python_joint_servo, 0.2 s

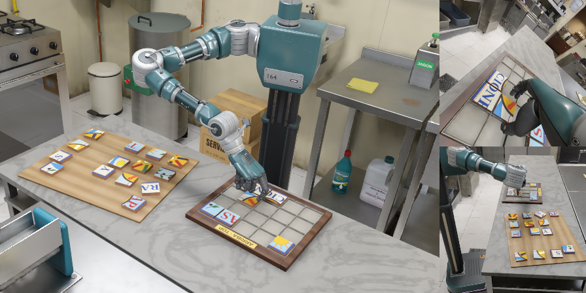R joints 79 41 -102 112 74 -39 1, 443 24 48, 0 0 -100, 28 96 0, 62, tips 15 8 124, 23 85 126, 6 85 126, -10 40 65, -21 39 59. Torso joints 764. Base. Camera 1572 273 897, -82 -26 -52, -34 94 6
arm.servo_j([1.374, 0.709, -1.775, 1.960, 1.291, -0.684, 0.014])
arm.gripper.move(0.062)
arm.move_thumb(0.015, 0.008, 0.124)
arm.move_index(0.023, 0.085, 0.126)
arm.move_middle(0.006, 0.085, 0.126)
arm.move_ring(-0.010, 0.040, 0.065)
arm.move_little(-0.021, 0.039, 0.059)
torso.move(0.764)
base.move(0.000, 0.000, 0.000)

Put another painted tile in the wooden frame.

arm.servo_j([1.399, 0.803, -1.766, 1.998, 1.385, -0.694, -0.096])
arm.move_index(0.023, 0.086, 0.126)
arm.move_middle(0.006, 0.086, 0.126)
arm.move_ring(-0.010, 0.040, 0.066)
arm.move_little(-0.021, 0.039, 0.058)
